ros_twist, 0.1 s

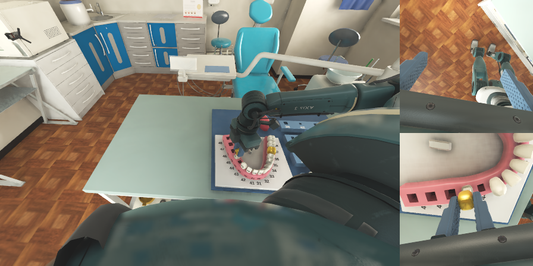R 300 -323 89, 0 0 -100, -98 22 0, 21. L 361 321 471, 0 0 -100, 0 -100 0, 110. Base. Head -30 48. Camera 97 -39 539, 58 -33 -74, -50 -87 0

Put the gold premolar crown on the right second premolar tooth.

right_twist: {linear: {x: -0.006, y: 0.004, z: -0.011}, angular: {x: 0.00, y: 0.01, z: -0.15}}
right_gripper: {position: 0.010}
left_twist: {linear: {x: 0.000, y: 0.000, z: 0.000}, angular: {x: 0.00, y: 0.00, z: 0.00}}
left_gripper: {position: 0.110}
cmd_vel: {linear: {x: 0.000, y: 0.000}, angular: {z: 0.00}}
head: {pan: 0.00, tilt: 0.00}
